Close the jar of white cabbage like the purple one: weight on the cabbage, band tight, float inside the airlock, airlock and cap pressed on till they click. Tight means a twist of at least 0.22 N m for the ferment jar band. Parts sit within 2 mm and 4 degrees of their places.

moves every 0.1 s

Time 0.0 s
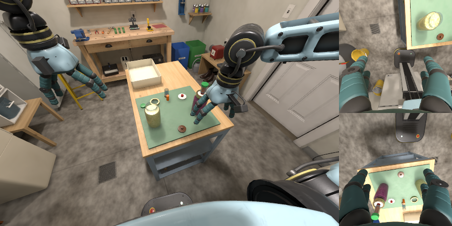C550 R537579313500600500402500479112t519434631i519566631m481566631r481434631e600507272 L431558315500600500598500521112t519566631i519434631m481434631r481566631e391516251 E488550

R500499499 L500499499
B500502498
B501506492
B501513484
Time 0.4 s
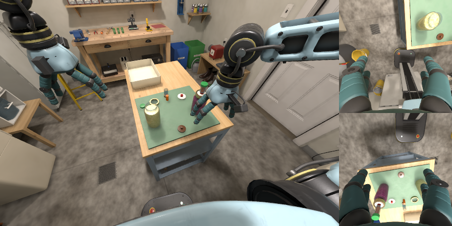C550 R537579313500600500402500479112t519434631i519566631m481566631r481434631e599507273 L431557315500600500598500521112t519566631i519434631m481434631r481566631e391516250 E488550

B502519475
B503526467
B504532459
B505538452
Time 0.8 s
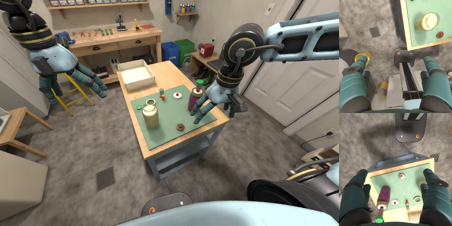C550 R537579313500600500402500479112t519434631i519566631m481566631r481434631e600507274 L431558315500600500598500521112t519566631i519434631m481434631r481566631e392516249 E488550

R499500499 B506543445
B507548439
B507553433
B508557428
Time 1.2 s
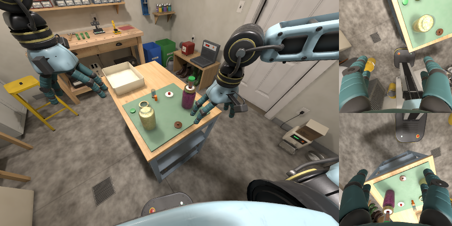C550 R537579313500600500402500479112t519434631i519566631m481566631r481434631e599507272 L431558315500600500598500521112t519566631i519434631m481434631r481566631e391516251 E488550

B510561423
B511564419
B511566416
B511567413
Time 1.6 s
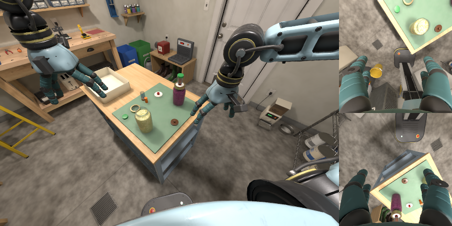C550 R537579313500600500402500479112t519434631i519566631m481566631r481434631e602507276 L431558316500600500598500521112t519566631i519434631m481434631r481566631e394516249 E488550

B511568412
B511569411
B512570411
B512569412
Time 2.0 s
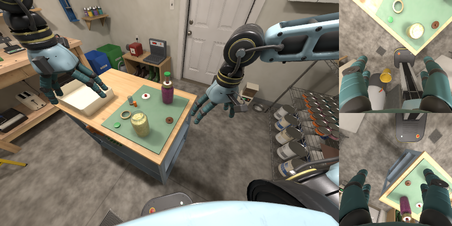C550 R537579313500600500402500479112t519434631i519566631m481566631r481434631e601507276 L431557316500600500598500521112t519566631i519434631m481434631r481566631e394516249 E488550

B511567414
B510565417
B510563420
B510560424
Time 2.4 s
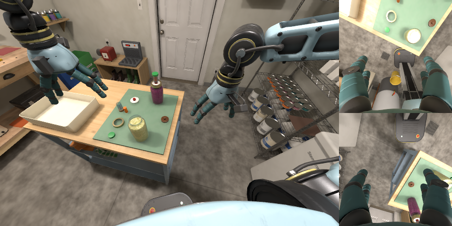C550 R537579313500600500402500479112t519434631i519566631m481566631r481434631e600507273 L431558316500600500598500521112t519566631i519434631m481434631r481566631e392516251 E488550

B509556428
L501500499 B507551434
B506547440
B506542447
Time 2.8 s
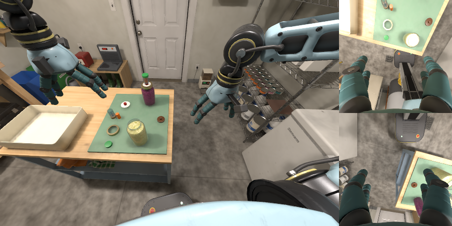C550 R537579313500600500402500479112t519434631i519566631m481566631r481434631e602507274 L431558315500600500598500521112t519566631i519434631m481434631r481566631e394516249 E488550

B505536454
B504530461
B503524469
B502518477
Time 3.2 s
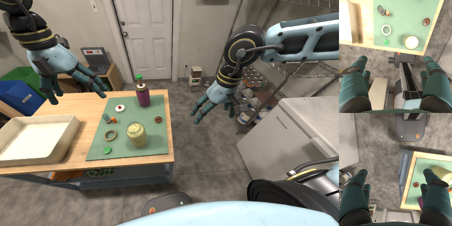C550 R538579313500600500402500479112t519434631i519566631m481566631r481434631e601507273 L431558315500600500598500521112t519566631i519434631m481434631r481566631e393516250 E488550

B501511486
hold
hold
hold
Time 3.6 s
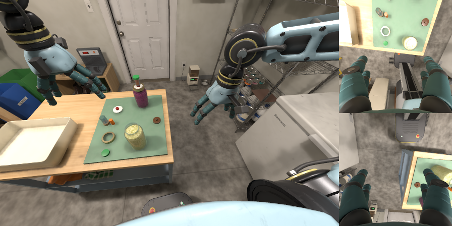C550 R537579312499600500402499479112t519434631i519566631m481566631r481434631e598507269 L430557314500600500598500521112t519566631i519434631m481434631r481566631e389516248 E488550

hold
hold
hold
hold
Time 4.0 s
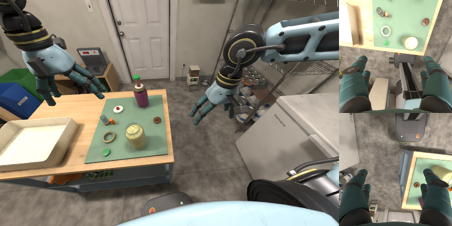C550 R536579311500600500402500479112t519434631i519566631m481566631r481434631e598506269 L430558314500600500598500521112t519566631i519434631m481434631r481566631e389516247 E488550

hold
hold
hold
hold
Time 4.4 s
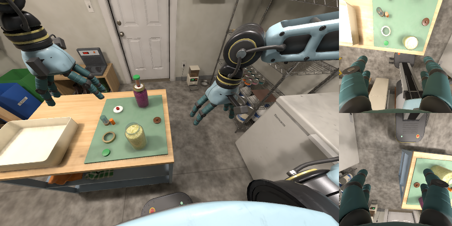C550 R536579311500600500402500479112t519434631i519566631m481566631r481434631e598506270 L430557313500600500598500521112t519566631i519434631m481434631r481566631e389516247 E488550

hold
hold
hold
B500503496
B501512485
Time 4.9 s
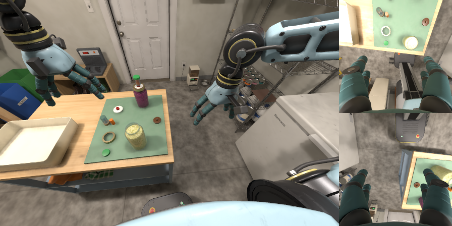C550 R536579311500600500402500479112t519434631i519566631m481566631r481434631e598506269 L430557313500600500598500521112t519566631i519434631m481434631r481566631e389516247 E488550

B502525469
B504538452
B505548441
B506554433
